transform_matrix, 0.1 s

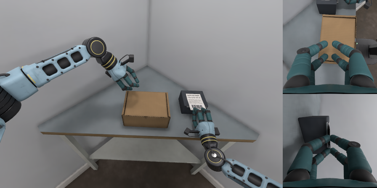R 520 -250 82, 100 2 -3, 3 0 100, 0, tips 19 -5 130, 19 7 130, -19 7 130, -19 -5 131. L 566 64 196, 8 -57 -82, -100 -7 -5, 8, tips 19 12 131, 19 -12 131, -19 -12 131, -19 12 131. Base. Head 3 47. Camera 134 4 601, 68 4 -73, 5 -100 0
right matrix: -0.018 0.033 0.999 0.520 1.000 -0.001 0.018 -0.250 0.002 0.999 -0.033 0.082; gripper: 0.000; thumb: 0.019 -0.005 0.130; index: 0.019 0.007 0.130; middle: -0.019 0.007 0.130; ring: -0.019 -0.005 0.131
left matrix: 0.028 -0.997 0.075 0.566 -0.819 -0.066 -0.570 0.064 0.573 -0.046 -0.818 0.196; gripper: 0.008; thumb: 0.019 0.012 0.131; index: 0.019 -0.012 0.131; middle: -0.019 -0.012 0.131; ring: -0.019 0.012 0.131
base: 0.000 0.000 0.000
head: 0.054 0.819

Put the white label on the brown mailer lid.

right matrix: -0.019 0.032 0.999 0.514 1.000 0.000 0.019 -0.245 0.001 0.999 -0.032 0.108; thumb: 0.019 0.003 0.126; index: 0.019 -0.008 0.123; middle: -0.019 -0.008 0.123; ring: -0.019 0.011 0.122
left matrix: 0.028 -0.997 0.075 0.565 -0.819 -0.066 -0.570 0.064 0.573 -0.046 -0.818 0.197; gripper: 0.009; thumb: 0.019 0.012 0.132; index: 0.019 -0.013 0.131; middle: -0.019 -0.013 0.131
